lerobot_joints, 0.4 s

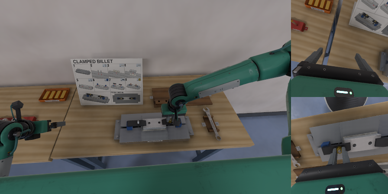R joints 96 37 -125 124 -104 62 -92, 426 -157 952, -1 0 -100, -1 100 0, 16. L joints -19 34 23 137 -142 91 13, 410 430 1003, 51 3 -86, 6 -100 0, 110. Torso joints 759. Base. Head -4 52. Camera 129 -5 1542, 61 -4 -79, -7 -100 0
{"right_j1.pos": 96.1, "right_j2.pos": 37.5, "right_j3.pos": -124.9, "right_j4.pos": 123.9, "right_j5.pos": -104.1, "right_j6.pos": 61.6, "right_j7.pos": -92.3, "right_grip.pos": 15, "left_j1.pos": -18.8, "left_j2.pos": 33.8, "left_j3.pos": 23.5, "left_j4.pos": 137.4, "left_j5.pos": -142.5, "left_j6.pos": 91.4, "left_j7.pos": 13.5, "left_grip.pos": 100, "t1.pos": 758.6, "forward.pos": 0.0, "left.pos": 0.0, "turn_left.pos": 0.0, "pan.pos": -3.9, "tilt.pos": 52.0}

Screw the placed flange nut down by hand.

{"right_j1.pos": 93.5, "right_j2.pos": 38.7, "right_j3.pos": -122.1, "right_j4.pos": 123.8, "right_j5.pos": -105.2, "right_j6.pos": 63.5, "right_j7.pos": -62.1, "right_grip.pos": 0, "left_j1.pos": -18.9, "left_j2.pos": 33.7, "left_j3.pos": 23.5, "left_j4.pos": 137.3, "left_j5.pos": -142.5, "left_j6.pos": 91.2, "left_j7.pos": 13.4, "left_grip.pos": 100, "t1.pos": 759.6, "forward.pos": 0.1, "left.pos": 0.1, "turn_left.pos": 0.0, "pan.pos": -3.8, "tilt.pos": 51.9}
